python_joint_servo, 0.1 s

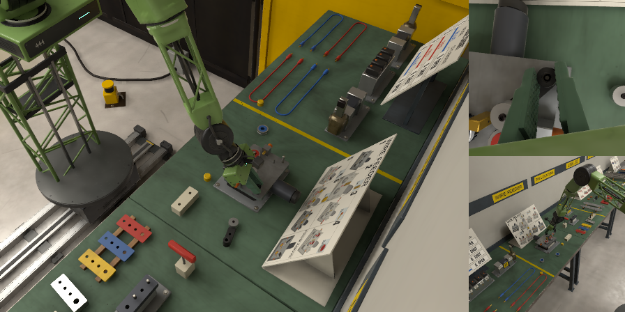R joints 9 62 94 -62 -15 41, 1045 -92 86, 54 15 -83, 26 -96 0, 19. Torso joints 870. Base. Camera 1310 -700 1040, -32 55 -77, 86 51 1
arm.servo_j([0.149, 1.079, 1.634, -1.082, -0.263, 0.718])
arm.gripper.move(0.019)
torso.move(0.870)
base.move(0.000, 0.000, 0.000)

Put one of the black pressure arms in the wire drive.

arm.servo_j([0.149, 1.092, 1.630, -1.053, -0.268, 0.688])
arm.gripper.move(0.000)
